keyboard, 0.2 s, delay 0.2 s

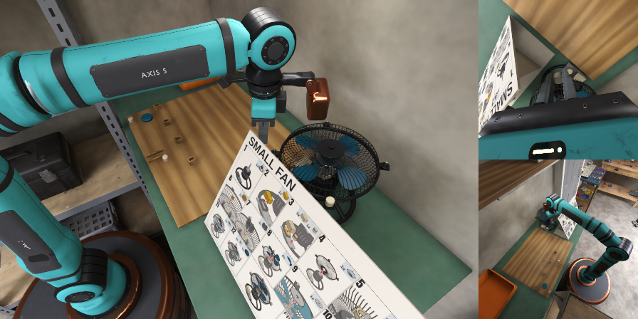R 37 422 454, 0 100 0, 10 0 100, 17. Base. Camera 637, -3 74 67, 100 5 0

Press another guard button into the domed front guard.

> f8 x17
